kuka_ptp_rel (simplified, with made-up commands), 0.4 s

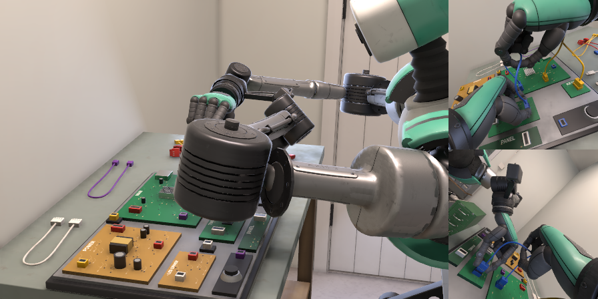R joints 85 63 -61 112 148 -48 -73, 489 -51 138, 9 67 -74, -10 74 66, 0, tips 17 41 107, 19 51 108, 7 45 62, -10 43 56, -22 42 51. L joints 123 34 -96 133 56 -77 117, 450 -42 55, 5 -35 -93, -100 -8 -3, 8, tips 15 -29 124, 16 -58 126, 7 -45 62, -10 -43 56, -22 -42 51. Torso joints 107. Base. Camera 177 1005 514, 25 -91 -32, -97 -26 0

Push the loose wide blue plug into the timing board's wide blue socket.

R: PTP_REL {A1 -0.42, A2 -0.11, A3 -0.01, A4 -0.15, A5 -0.07, A6 0.03, A7 -0.40}
L: PTP_REL {A1 -0.52, A2 -0.05, A3 -0.46, A4 0.08, A5 -0.87, A6 0.10, A7 0.30}
L: GRIP(0.0)
